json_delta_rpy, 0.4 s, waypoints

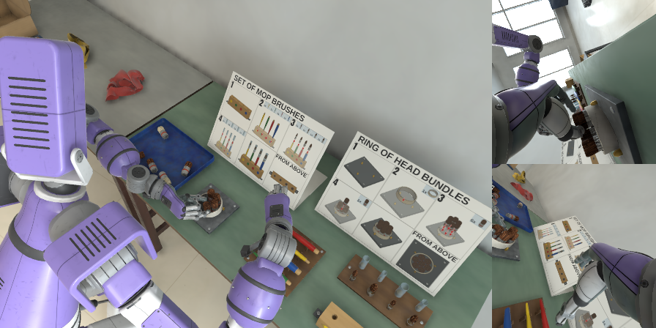R 497 -314 171, 46 10 -88, 59 71 39, 96, tips 15 -12 123, 21 106 124, 4 106 125, -13 107 122. L 410 -91 61, 82 -47 -31, 50 87 0, 19, tips 15 -23 124, 15 -71 125, 7 -43 72, -10 -40 65. Base. Camera 37 -623 1062, 46 43 -78, 69 -72 0

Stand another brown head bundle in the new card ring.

{"right": {"position": {"x": -0.1, "y": 0.1, "z": -0.2}, "thumb": {"thumb_x": -0.1, "thumb_y": 0.1, "thumb_z": 0.0}, "index": {"index_x": 0.0, "index_y": -0.1, "index_z": 0.0}, "ring": {"ring_x": 0.0, "ring_y": -0.1, "ring_z": 0.0}}, "left": {"position": {"x": 6.7, "y": 12.2, "z": 46.7}, "rotation": {"roll": 3.2, "pitch": 5.8, "yaw": 3.9}, "thumb": {"thumb_x": -0.1, "thumb_y": 0.6, "thumb_z": 0.0}, "index": {"index_x": -0.1, "index_y": -0.5, "index_z": 0.9}, "middle": {"middle_x": 0.0, "middle_y": -0.1, "middle_z": 0.4}, "ring": {"ring_x": 0.0, "ring_y": 0.0, "ring_z": 0.1}}, "base": {"forward": -0.8, "left": 0.1, "turn_left": 0.0}}
